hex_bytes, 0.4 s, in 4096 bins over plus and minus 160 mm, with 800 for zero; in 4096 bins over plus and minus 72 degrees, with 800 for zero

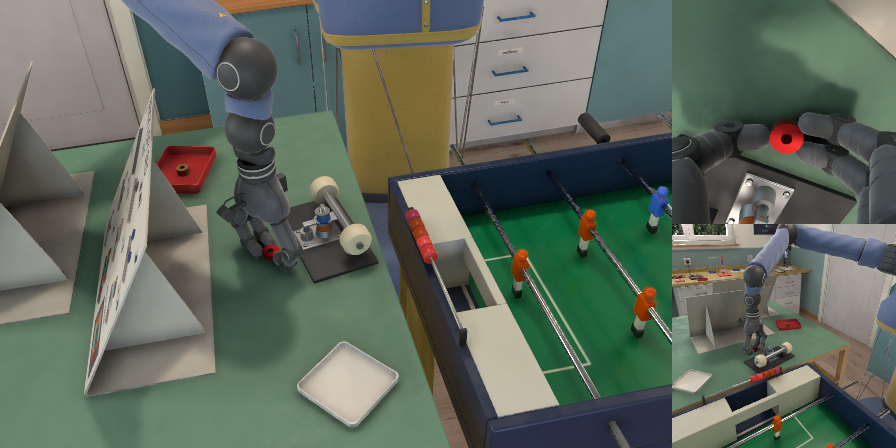R -165 813 902, 1 100 -1, -66 1 75, 24, tips 0 -24 158, 15 23 160, -15 23 160. Base. Camera 1576, -4 64 77, 100 6 0

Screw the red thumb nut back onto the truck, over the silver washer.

800800800800800800E008008147EA8007EB7EB8007EB7EC800800800
